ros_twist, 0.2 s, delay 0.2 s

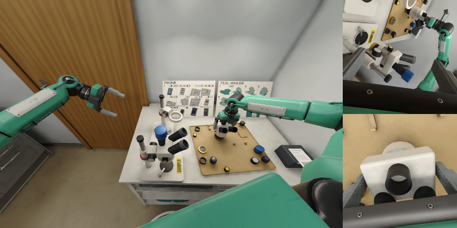R 501 -499 116, 0 0 -100, -21 -98 0, 110. L 646 95 327, -29 -81 -50, 9 -55 83, 110. Base. Camera 135 -27 685, 70 -22 -68, -30 -95 0

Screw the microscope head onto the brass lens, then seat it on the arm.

right_twist: {linear: {x: 0.000, y: -0.003, z: 0.001}, angular: {x: 0.00, y: 0.00, z: 0.00}}
right_gripper: {position: 0.085}
left_twist: {linear: {x: 0.000, y: 0.000, z: 0.000}, angular: {x: 0.00, y: 0.00, z: 0.00}}
left_gripper: {position: 0.110}
cmd_vel: {linear: {x: 0.000, y: 0.000}, angular: {z: 0.00}}
